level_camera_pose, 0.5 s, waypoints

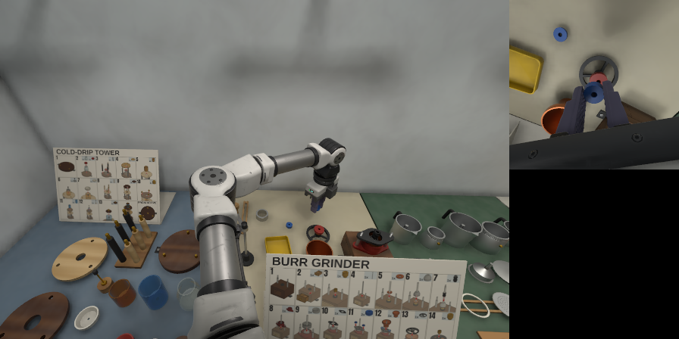R 215 560 534, 0 100 1, 76 0 65, 23. Base. Camera 1476, 0 60 80, 100 0 0
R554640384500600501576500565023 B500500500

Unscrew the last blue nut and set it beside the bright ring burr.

R532658407500600501596500528000
